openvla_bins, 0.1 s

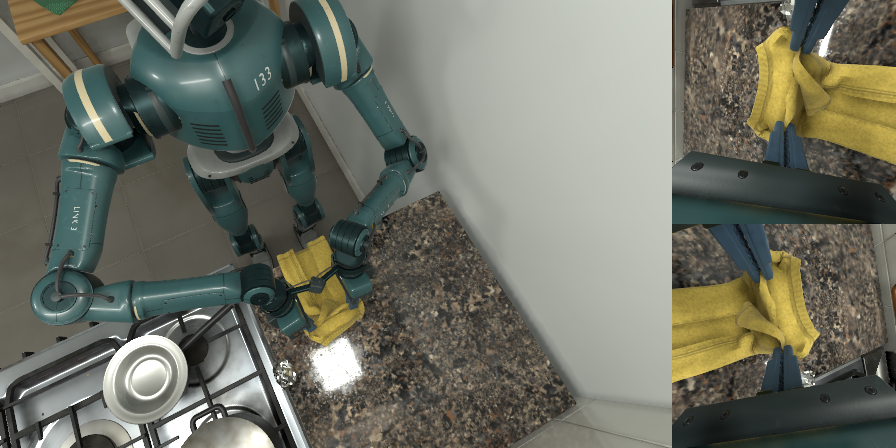R -59 225 851, 40 55 73, 40 62 -68, 2. L 37 178 869, 5 73 69, -40 -61 68, 3. Base. Camera 1124, 2 -35 -94

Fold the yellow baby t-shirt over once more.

126 124 127 125 129 127 6 127 124 127 125 130 127 5 128 128 128
